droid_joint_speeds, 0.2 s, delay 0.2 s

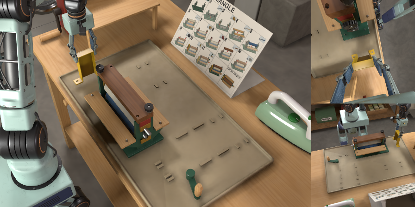R joints -57 27 -14 95 7 59 130, 381 367 162, 0 1 -100, -100 -1 0, 67. Torso joints 370. Base. Camera -9 -695 1112, 37 55 -75, 83 -56 0

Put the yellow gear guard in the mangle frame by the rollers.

[0.22, -0.34, -0.11, 0.37, -0.05, -0.05, -0.29, 0.58, 0.000, 0.000, 0.000, 0.00]
